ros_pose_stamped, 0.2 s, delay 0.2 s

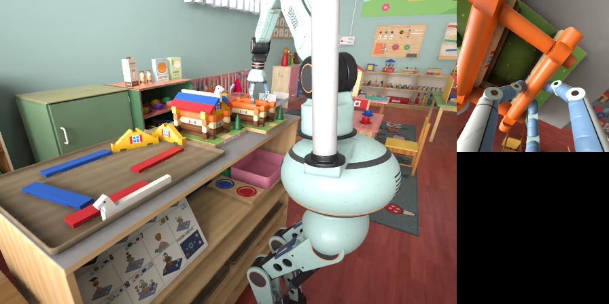R 380 -353 929, 1 2 -100, 4 -100 -2, 33, tips 0 -21 149, 20 16 148, -23 14 147. Base. Camera -218 783 1197, 51 -76 -40, -83 -56 1
pose: {position: {x: 0.3801, y: -0.3529, z: 0.9292}, orientation: {x: -1.000, y: -0.020, z: -0.006, w: 0.009}}
gripper: {position: 0.0328}
thumb: {thumb_x: 0.0000, thumb_y: -0.0214, thumb_z: 0.1492}
index: {index_x: 0.0200, index_y: 0.0158, index_z: 0.1476}
middle: {middle_x: -0.0225, middle_y: 0.0138, middle_z: 0.1473}
base: {forward: 0.0000, left: 0.0000, turn_left: 0.000}

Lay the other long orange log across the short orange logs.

pose: {position: {x: 0.3871, y: -0.3327, z: 0.9704}, orientation: {x: -1.000, y: -0.019, z: -0.006, w: 0.009}}
gripper: {position: 0.0577}
thumb: {thumb_x: 0.0000, thumb_y: -0.0378, thumb_z: 0.1461}
index: {index_x: 0.0298, index_y: 0.0176, index_z: 0.1465}
middle: {middle_x: -0.0298, middle_y: 0.0169, middle_z: 0.1462}
